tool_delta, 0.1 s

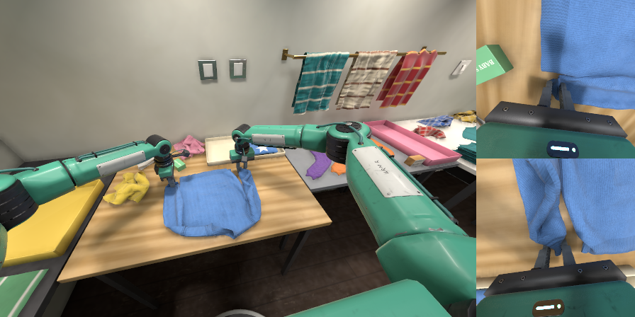R 18 549 593, 0 100 1, -97 0 -26, 23. L -301 546 502, 0 100 1, 26 1 -96, 16. Base. Head -12 38. Camera 1341, 0 62 78, 100 0 0

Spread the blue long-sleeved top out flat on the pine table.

R500500501500500500490 L500501504499500500493 B500500500
